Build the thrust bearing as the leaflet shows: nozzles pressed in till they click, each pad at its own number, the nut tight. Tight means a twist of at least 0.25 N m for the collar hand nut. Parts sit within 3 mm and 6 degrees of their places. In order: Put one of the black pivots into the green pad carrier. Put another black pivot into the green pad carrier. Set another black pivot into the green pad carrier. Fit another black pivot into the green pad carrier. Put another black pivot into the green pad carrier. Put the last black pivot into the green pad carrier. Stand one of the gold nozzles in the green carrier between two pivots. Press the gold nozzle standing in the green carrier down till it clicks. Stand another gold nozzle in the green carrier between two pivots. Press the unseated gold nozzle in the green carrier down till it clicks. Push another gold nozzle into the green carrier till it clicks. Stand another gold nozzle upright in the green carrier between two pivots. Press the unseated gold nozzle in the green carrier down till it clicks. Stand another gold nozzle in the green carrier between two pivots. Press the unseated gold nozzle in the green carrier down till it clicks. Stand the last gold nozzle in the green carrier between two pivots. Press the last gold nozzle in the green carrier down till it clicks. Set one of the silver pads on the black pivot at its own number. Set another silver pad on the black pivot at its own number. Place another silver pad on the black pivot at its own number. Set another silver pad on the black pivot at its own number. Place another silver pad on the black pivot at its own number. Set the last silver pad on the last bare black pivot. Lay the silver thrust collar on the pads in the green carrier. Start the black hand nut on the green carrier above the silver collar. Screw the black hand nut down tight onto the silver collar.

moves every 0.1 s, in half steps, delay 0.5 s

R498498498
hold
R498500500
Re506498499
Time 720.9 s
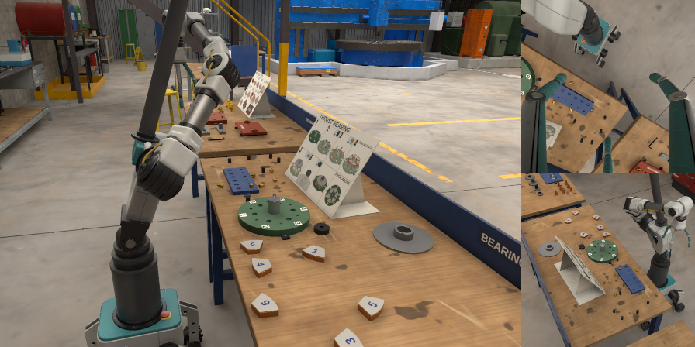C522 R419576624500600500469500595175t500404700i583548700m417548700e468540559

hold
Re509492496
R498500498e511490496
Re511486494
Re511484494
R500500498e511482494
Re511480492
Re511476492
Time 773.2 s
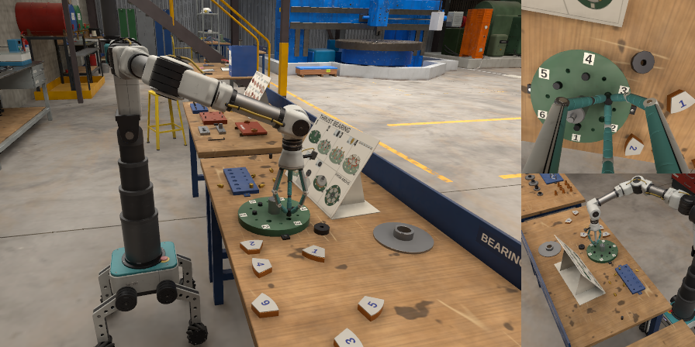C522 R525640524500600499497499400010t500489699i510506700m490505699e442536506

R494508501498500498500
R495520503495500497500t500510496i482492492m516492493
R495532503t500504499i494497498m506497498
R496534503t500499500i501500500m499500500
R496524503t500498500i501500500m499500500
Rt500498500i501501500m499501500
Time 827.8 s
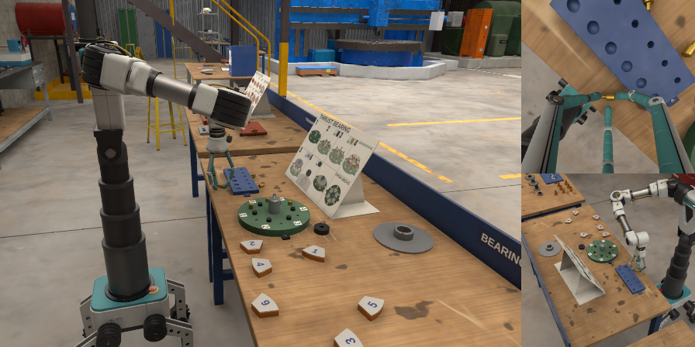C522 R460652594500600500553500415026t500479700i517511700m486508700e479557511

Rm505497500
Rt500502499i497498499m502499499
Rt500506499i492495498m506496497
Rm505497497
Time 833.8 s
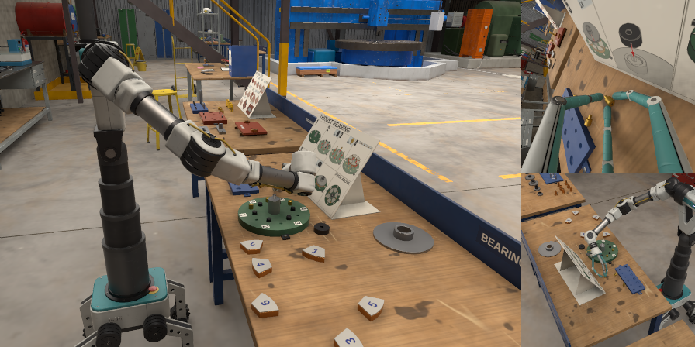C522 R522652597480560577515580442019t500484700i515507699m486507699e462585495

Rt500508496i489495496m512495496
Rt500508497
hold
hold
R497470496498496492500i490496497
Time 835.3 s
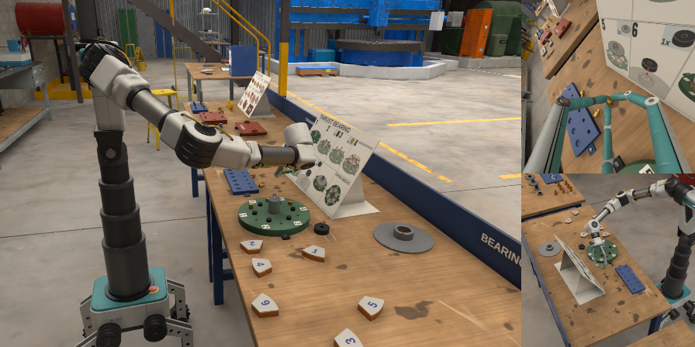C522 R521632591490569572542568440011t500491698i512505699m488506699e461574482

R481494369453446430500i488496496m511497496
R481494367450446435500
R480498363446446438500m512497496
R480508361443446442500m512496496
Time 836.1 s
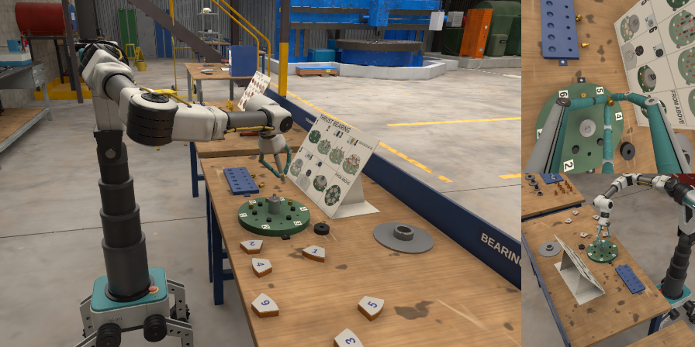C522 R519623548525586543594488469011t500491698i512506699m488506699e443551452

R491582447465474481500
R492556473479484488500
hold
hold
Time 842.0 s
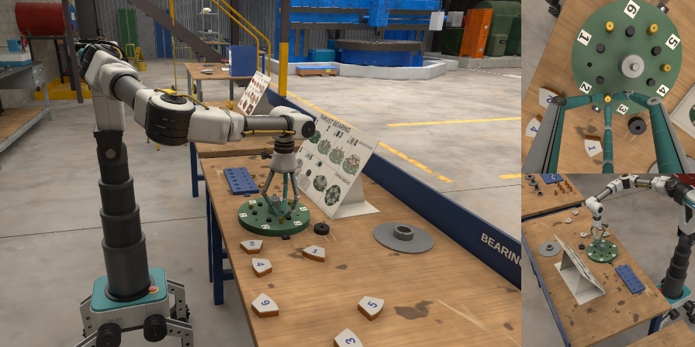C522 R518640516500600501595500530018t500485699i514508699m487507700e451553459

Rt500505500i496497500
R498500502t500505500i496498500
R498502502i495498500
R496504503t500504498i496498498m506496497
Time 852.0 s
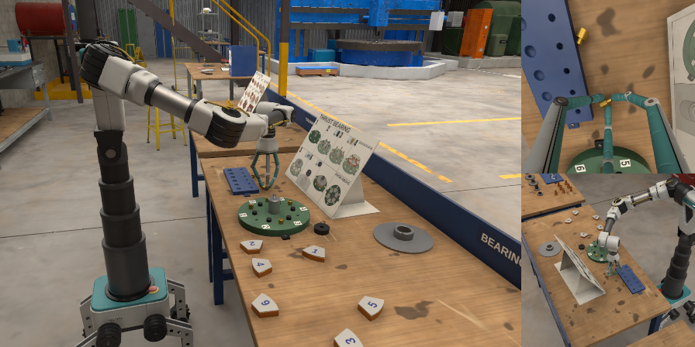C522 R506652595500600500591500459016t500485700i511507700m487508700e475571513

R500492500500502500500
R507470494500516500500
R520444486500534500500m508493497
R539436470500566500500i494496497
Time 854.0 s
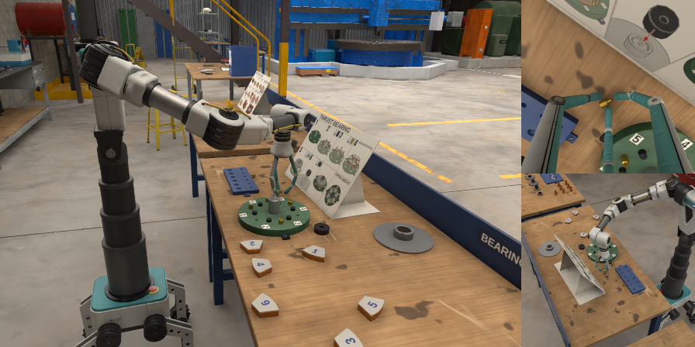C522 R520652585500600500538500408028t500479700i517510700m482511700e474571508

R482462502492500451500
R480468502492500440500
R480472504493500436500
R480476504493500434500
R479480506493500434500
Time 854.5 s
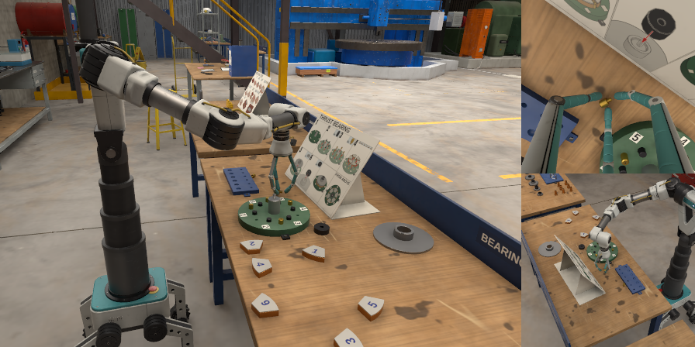C522 R520650585504600499538498408028t500480700i517510700m482510700e474570507

R475488507491500435500
R471498508491500437500e501518524
R471510508492500440500e508506539
R475518507495500448500e527470560
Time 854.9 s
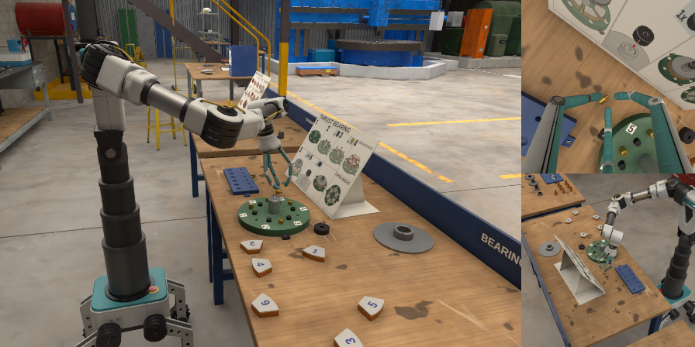C522 R519645584532595495536483408027t500480700i517510700m483510700e474568502

R485516505497500464500e527460554
Re522466536
R498502498498500492500
hold
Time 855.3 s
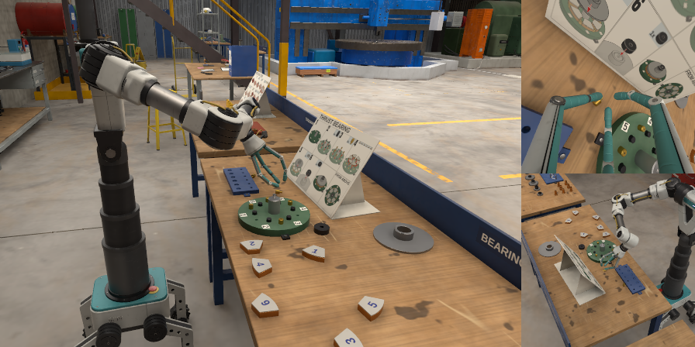C522 R518642585562578491527468409027t500480700i517510700m483510700e473570503

hold
R496498501
R496500501
R498514498500498500500e500498500
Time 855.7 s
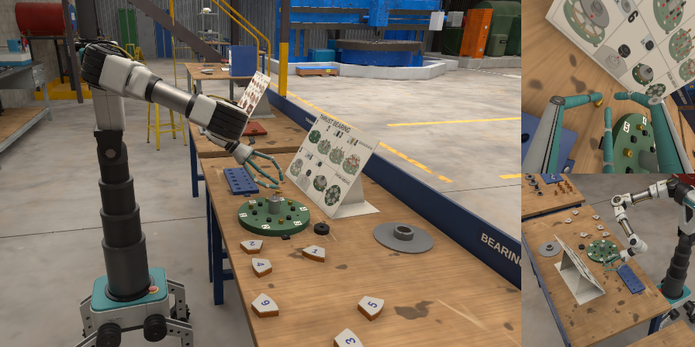C522 R516644586578561490519460410027t500480700i517510700m483510700e477566512

R500530498500496500500e503494504
R500540498e504492511
R498544500e506492517
R498532500e506490517
Rt500504500i498498500m503498500e507486515
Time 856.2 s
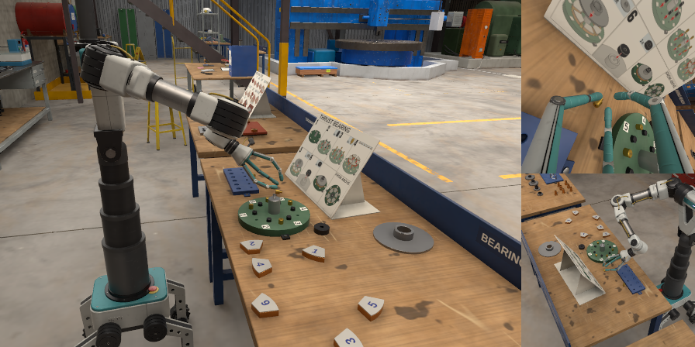C522 R516644585579560489519460410027t500480700i517510700m483510700e477565512

Rt500506500i496497500m505497500e507484513
R498504498498500500500t500505500i496497500e508480511
Rt500505500i495497500m504497500e508480511
Rt500499500i495497500m499499500e509478513
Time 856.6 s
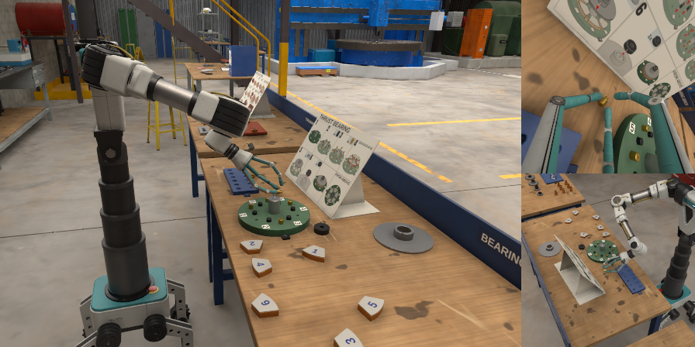C522 R516649585579560491520460411027t500480700i517510700m483510700e478564514

Ri495497500e507480515
Ri495497500
Rt500502500i498499499m502497499e504488507
Rt500506498i493497497m508494497
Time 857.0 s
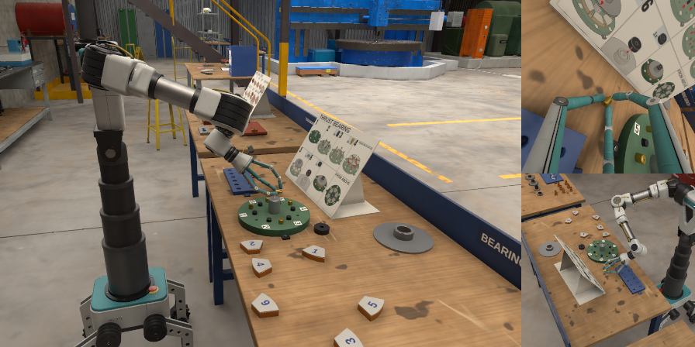C522 R516651585579560491520460411017t500487700i514508700m487509700e479562517

Rt500509497i490495495m511492496
Ri490494496
Rm510492496
hold
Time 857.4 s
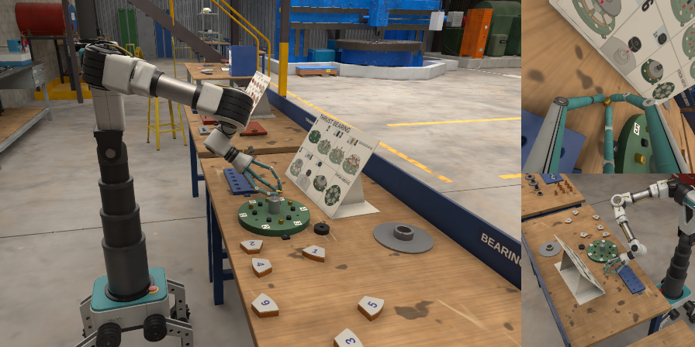C522 R517652585579560491520460411014t500487699i509505700m487509700e480559520

R496494499502500502500
R497472495509504502500
R500440488519508504500
R503400477538520506500t500505499i496498499m507493498
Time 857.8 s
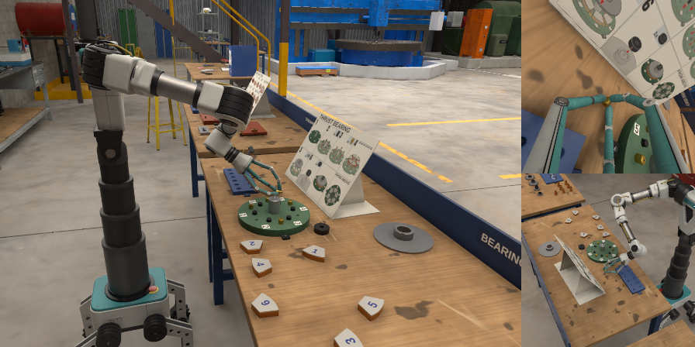C522 R517652585579560491520460411011t500488699i508505699m488509699e481558520

R505372464559532510500
R509368443577544515500m507493497
R513378422586552519500t500506498
R512406400586558523500e421454306
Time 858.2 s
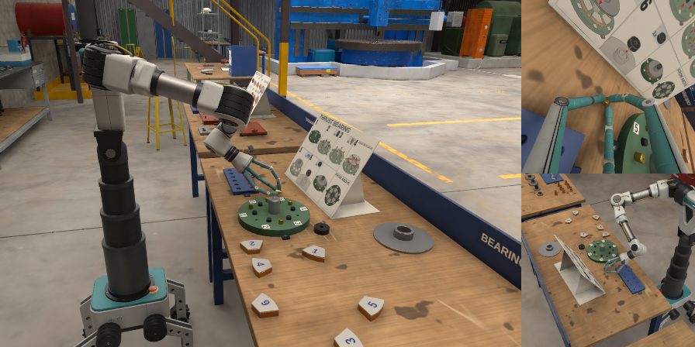C522 R516650584579561491520462410010t500488699i507504699m488509699e481557519

R511432385587560527500t500507498i495498498m508493497
R504458381584562530500t500508497i494497497m509492496
R498474380582564532500i493496497m510492496
R488484382579566535500t500506498i496498498m507493497
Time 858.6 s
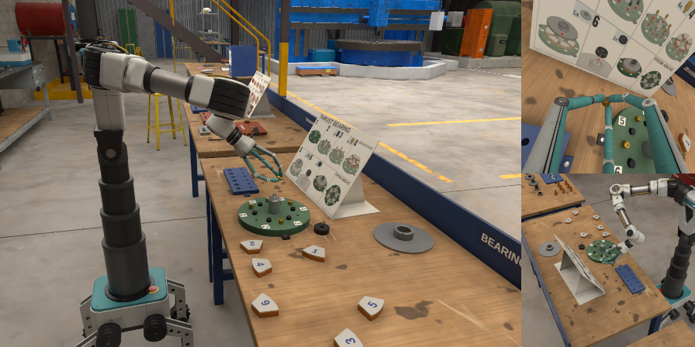C522 R517633579574567498505493400011t500488699i507504699m487508700e479549503

R478490384577568539500
R468492386574570542500
R456498386570572545500
R446510387567574548500
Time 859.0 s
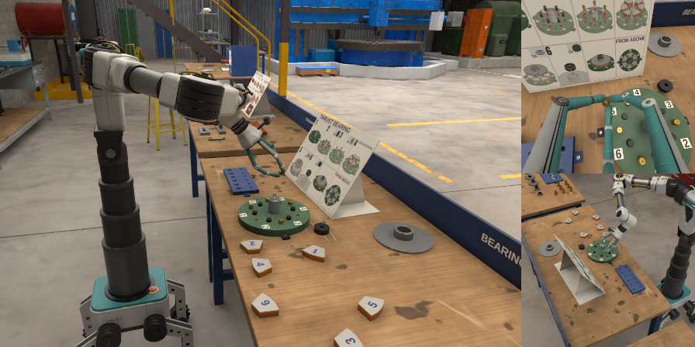C522 R518623562564576509471536411010t500488699i507504699m487508700e465543473

R436526389563574550500
R434554397559572549500
R437576411553566548500i497498499
R451586430541554541500
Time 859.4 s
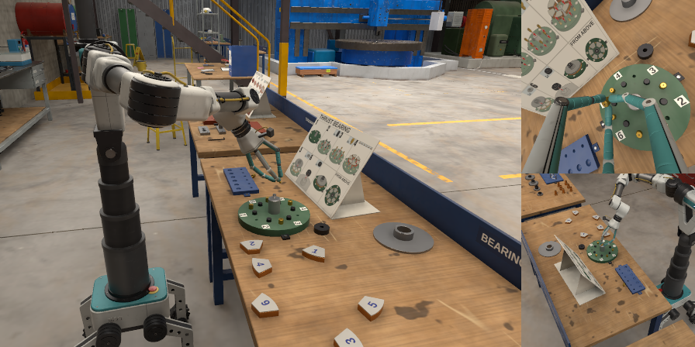C522 R514623544553582521434555449011t500488699i507504699m487508700e445541452

R466580452529542531500
R480556471516526519500
hold
hold
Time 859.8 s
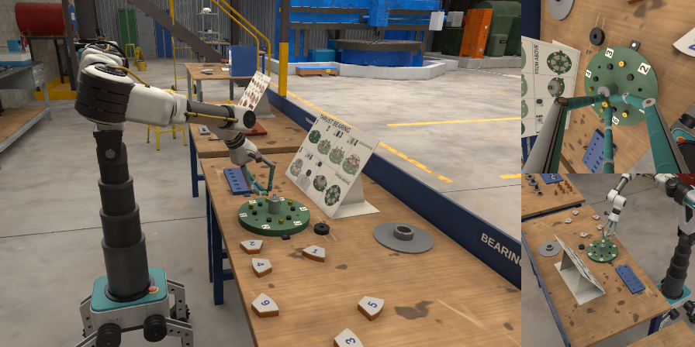C522 R504628528541586531410543499011t500488699i507504699m487508700e424536440

hold
hold
hold
Ri498499499m508492496
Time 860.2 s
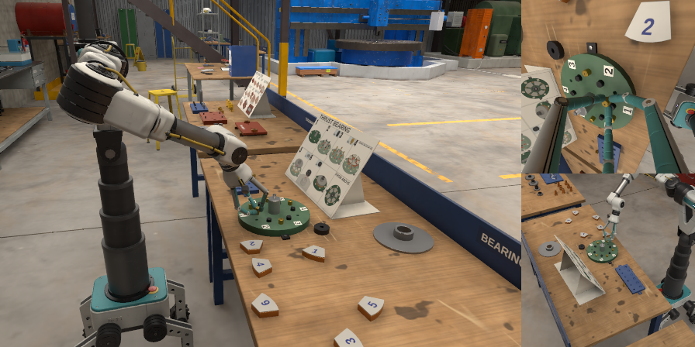C522 R498640520534587537407526525011t500488699i507504699m487509700e418535438

hold
R495496507
hold
hold
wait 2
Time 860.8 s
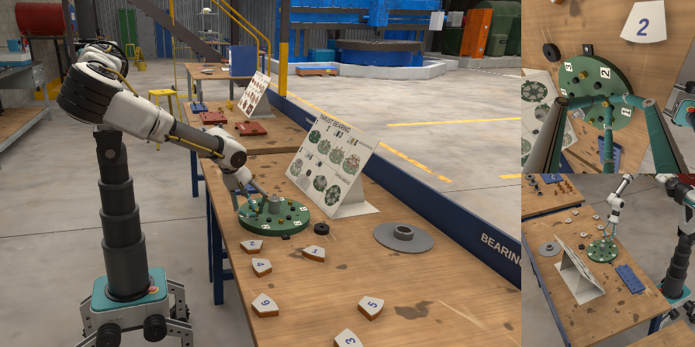C522 R498641520533587537407525526011t500488699i508504699m487508700e418535438

R496506501502500500500
R496514499504500497500
R494522499
R496522501504500497500
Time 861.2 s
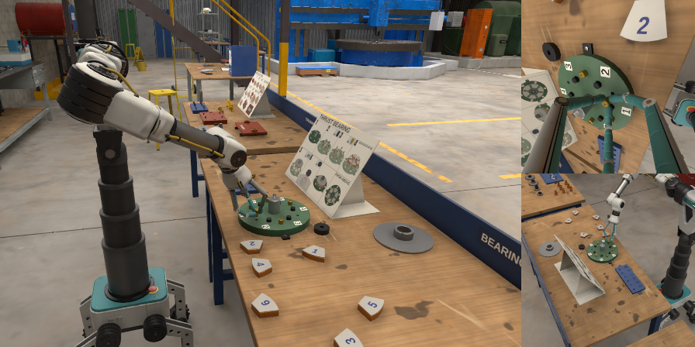C522 R498641520533587537407525526011t500488699i508504699m488508699e418535438

R496514503
hold
Rt500507498i497499500m508491497
Rt500508497i496498499m509491496
R496502503t499509497i495497499m510491496
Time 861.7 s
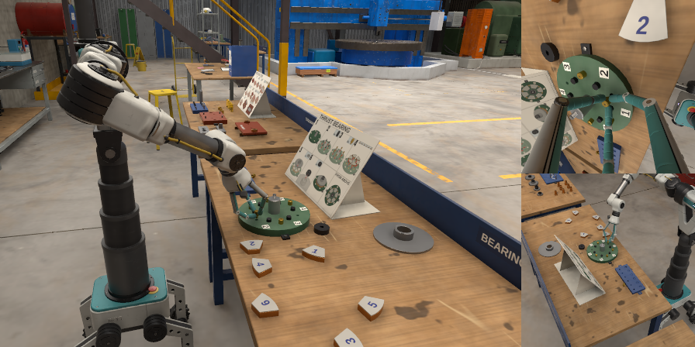C522 R498643520534586538407525526011t500488699i508504699m488508699e419535438

hold
Rt499511497i493496498m512489495
R495506503502500500500t499513496i491495497m515488494
R495510503505500495500t499513495i490495496m515488493
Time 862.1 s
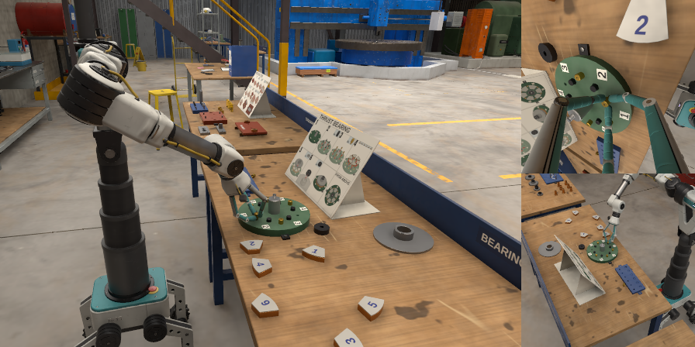C522 R498645520535585539407526526011t500488699i508504698m487508699e419536438

R492514502507500493500t499513495
R492516502509500492500t499512496i491495497
R494514501
R496510503504500497500
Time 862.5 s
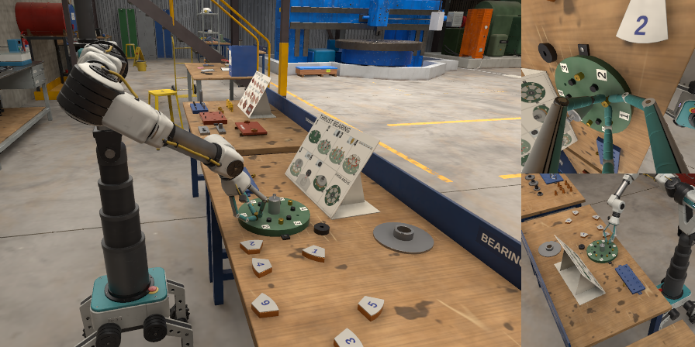C522 R498645520535585539407526526010t500488699i507503698m487508699e419536438

Rt499513496i493496498
R497508505
hold
hold
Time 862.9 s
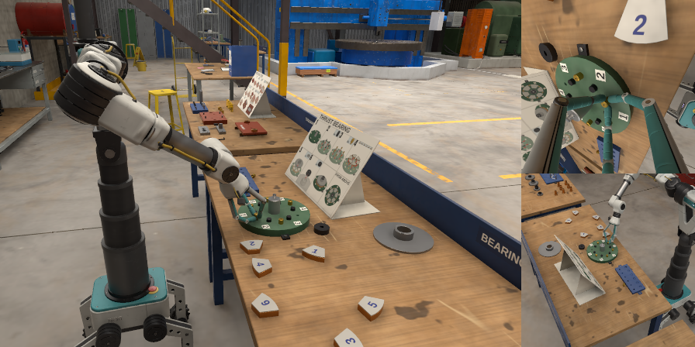C522 R497646520537583542408528527009t500488698i506503698m487507699e418535438

R497500505t500506498i497498499m508494497
R497496505t500499500i500500501m500500501
R497494505i501501500m499500500
R497494507498500502500t500499500i502501500m499501500
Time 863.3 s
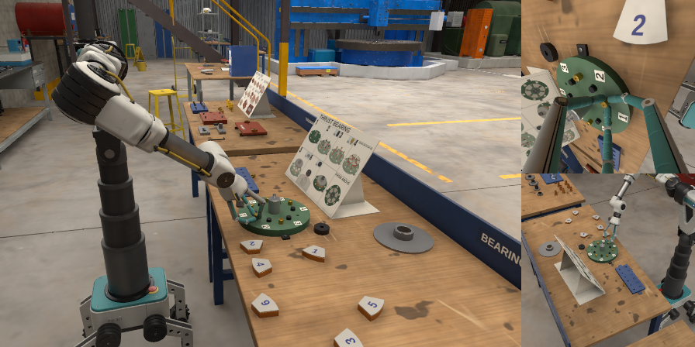C522 R497646519539581543408529528009t500488699i506502698m487507699e417535438

R500492510490500510500t500499500i502501500m498501500
R503490516478500521500t500498500i503502500m498501500
R508486519464500532500t500492500i510506501m494503500
R512484518455500538500t500490500i510507501m496503500
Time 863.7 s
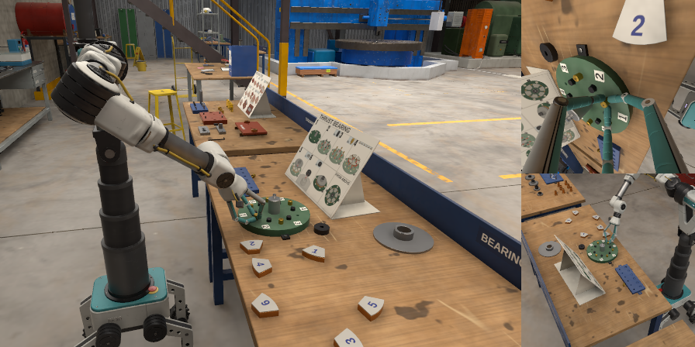C522 R497646519538582543408528528010t500487699i506502698m486507699e417535438

R513480516451502541500t500493500i508506501m498502500
R513474514449502541500t500499500i505504501e615526562
R511466516453502538500
R511462514458500535500
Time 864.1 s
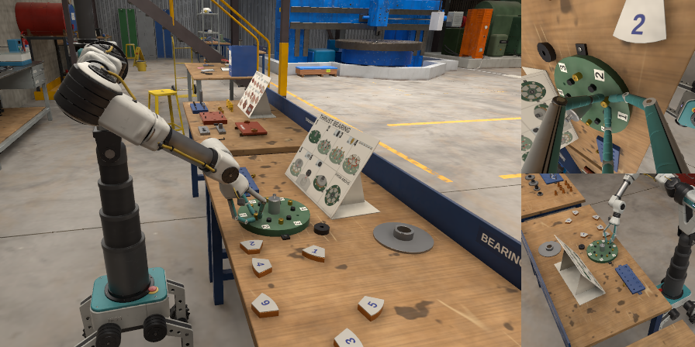C522 R497646520535585540407525527015t500485699i508504698m484509699e419536438

R506468511470500524500
hold
hold
hold
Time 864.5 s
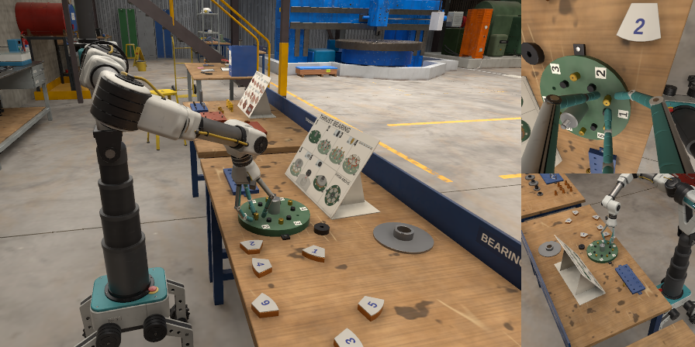C522 R498644521515597519403511522032t500476699i518511699m480511700e433541445

hold
hold
hold
R496498501
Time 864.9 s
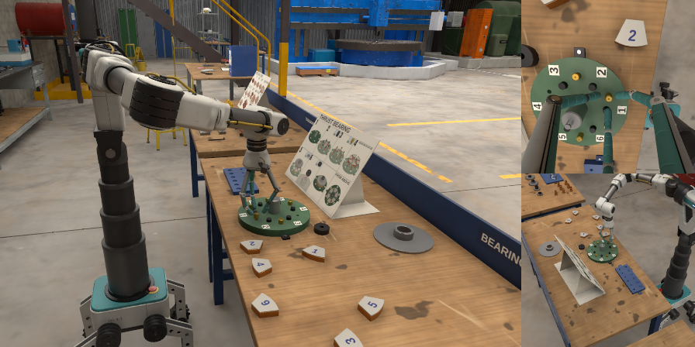C522 R499640522500600501402500521032t500477699i519511699m481511699e446542453

R496498499
hold
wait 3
Rt500504501i496497500m504497500
hold
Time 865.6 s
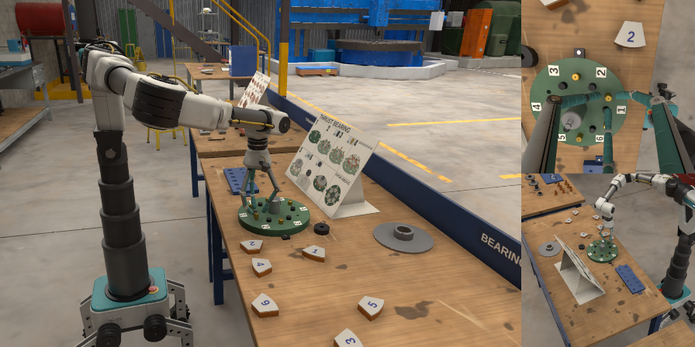C522 R499640522499600500402499521032t500477699i519511699m481511699e447542454

R496498503t500504500m504497500
R496498503500502500500t500506500i496498500m504498500
R496500503t500506500i496498500m504498500
Rt500505500i496498500m504498500
Rt500506500i496498500m504498500
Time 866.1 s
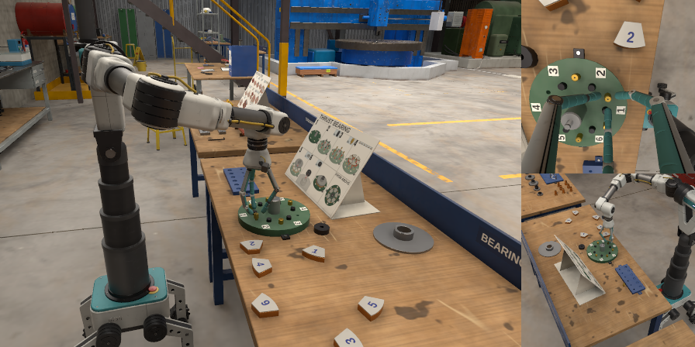C522 R498640521499600500402499521028t500479700i518510699m482510700e447542454

R496498503500502500500t500505500i496498500m504498500
R496498503t500505500i496498500m504498500
Rt500505500i496498500m504498500
R496498503500502500500t500505500i496498500m504498500
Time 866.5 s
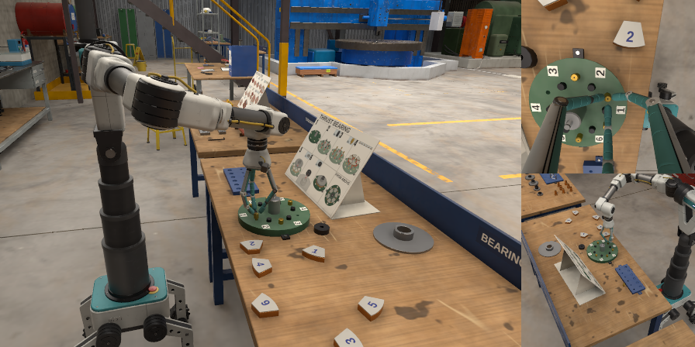C522 R498640521499600500402499522016t500486700i513507699m487507699e447542454

R496500503t500504500i496498500m504498500
R496502503i496497500m504497500
R496506503t500505498i495497498m505497498
R498506500t500507497i494496497m507496497
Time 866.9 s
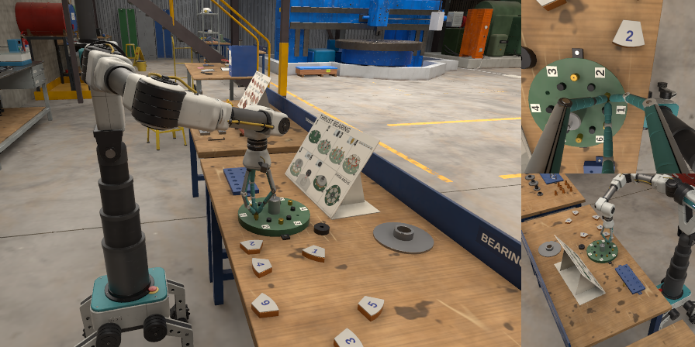C522 R498640522499600500403499523004t500492700i508505699m492505699e447542454

R500504498t500509497i491495496m509494496
R500504498t500513495i486491493m514491493
Rt500514495i483489492m517489492
R498510498
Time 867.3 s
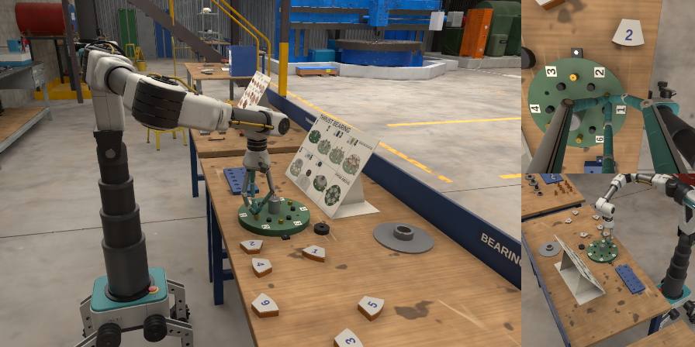C522 R498641522499600500403499524000t500495700i506504700m494504700e447542454

R496518499
R495524497
R493530497i484489493
hold
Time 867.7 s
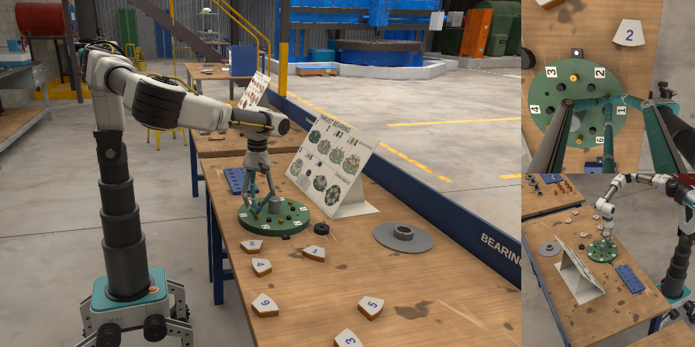C522 R498641521499600500403499524000t500497699i505504699m495504700e447543454

hold
hold
R494520499
hold
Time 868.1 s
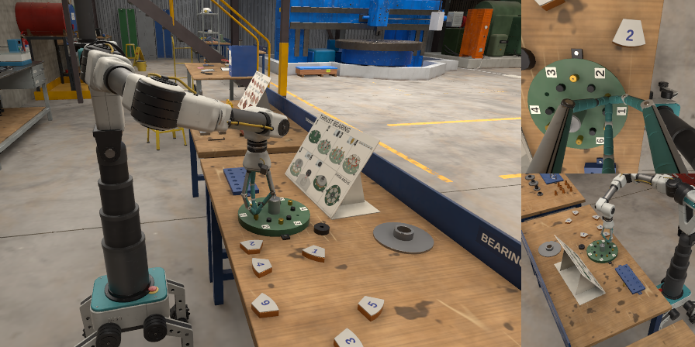C522 R498641521500600500403500524000t500497699i504504699m496504700e447543454

hold
R493492507t500511496i487492494m513492494
R493466524498496500500t500499498i498498497m502498497
R491448567500488500500t500487500i510505500m490505500
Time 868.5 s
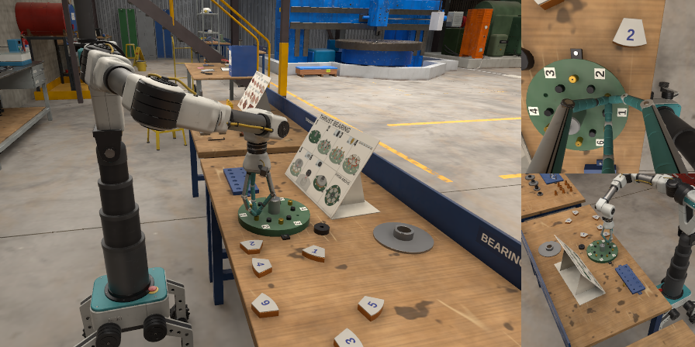C522 R498643521500600500403500524000t500497699i504503699m496503699e447543454

R490440612500478500500t500483500i514507500m486507500
R488454650500468500500e581502577
R488474668500462500500
R487486676500456500500
R485494677500452500500
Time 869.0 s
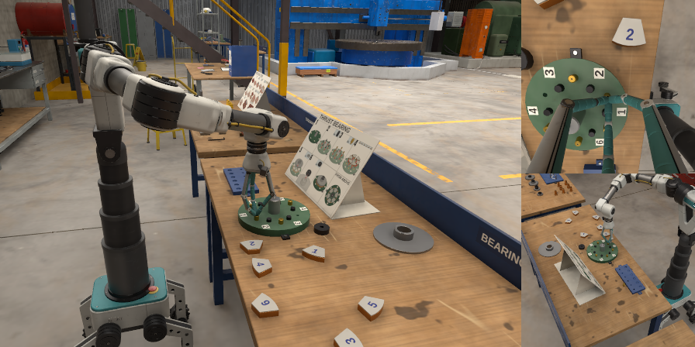C522 R498642522499600500403499524000t500496699i505504699m495504699e447543454

R486496679500448500500
R486498679500448500500
R486498679502446500500e567512648
R486498679502448500500
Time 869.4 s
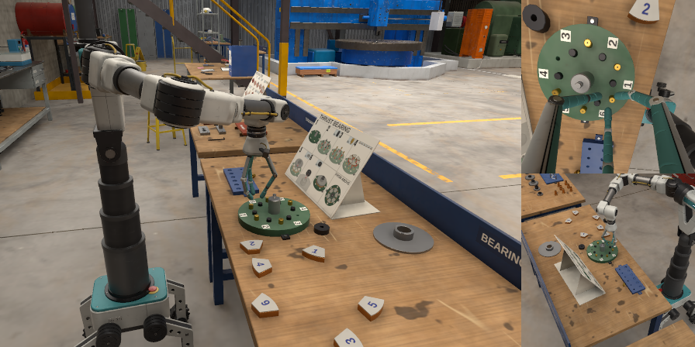C522 R497635541499600500400499509029t500479699i518510699m482510699e458543464

R486498679502450500500
R486500679502452498500
R487510674502456498500
R487520666502460498500
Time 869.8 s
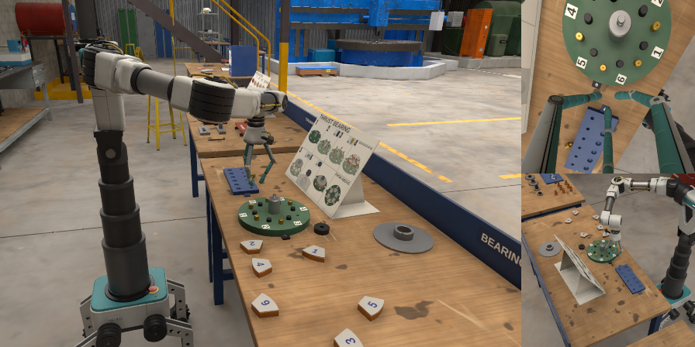C522 R496634569499600499402499483030t500479699i519511699m481511699e472547485

R488532639502470500500
R490538608502478500500
R493530567
hold
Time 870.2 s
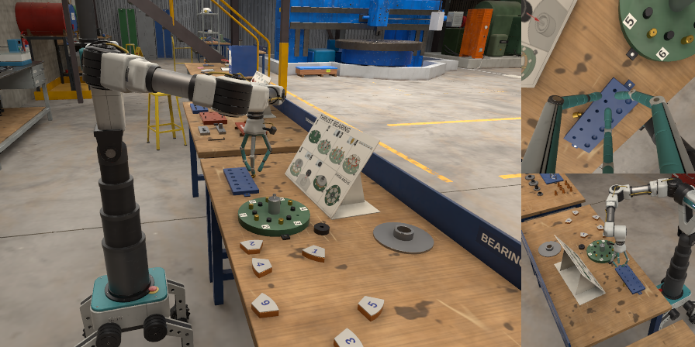C522 R494634597499600499410499456030t500479699i519511699m481511699e481548511

R497506513
hold
hold
hold
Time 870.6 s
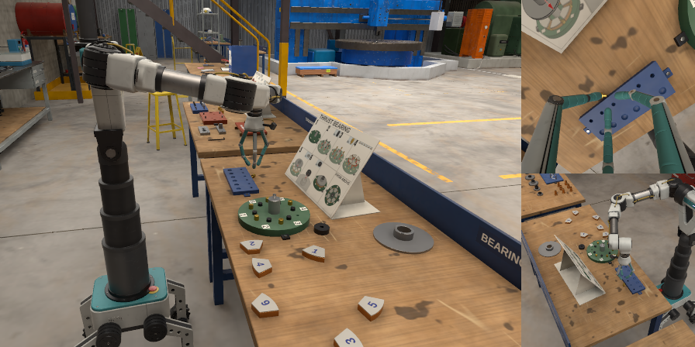C522 R493639620499600499420499440030t500479699i519511699m481511699e482552533

R498502500t500502500i499499500m502499500
R498506500t500504500i497498500m504498500
R498512500
R498514500t500504500i497498500m504498500
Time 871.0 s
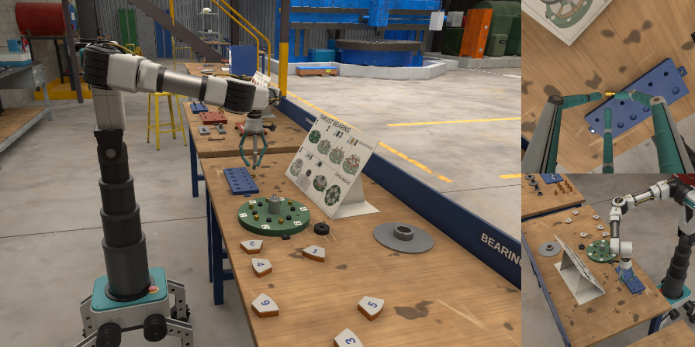C522 R493641624499600500421499438030t500479699i519511699m481511699e482553537

R498514500t500504500i497498500m504498500
R498514500t500504500i497498500
R498514500500502498500t500504500i497498500m504498500
R498514500t500504500i497498500m503498500
R498514500t500504500i497499500m503498500
